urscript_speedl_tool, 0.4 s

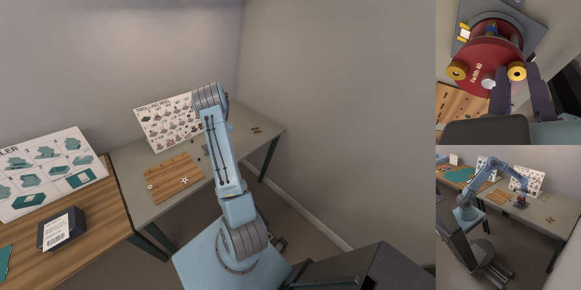R 16 593 696, 0 100 0, 98 0 -21, 19. Base. Camera 1511, 0 70 71, 100 0 0

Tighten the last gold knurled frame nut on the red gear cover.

speedl(in_tool([0.015, 0.007, 0.000, -0.01, 0.00, 2.13]), a=5)
rq_move(222)
set_base([0.000, 0.000, 0.000])
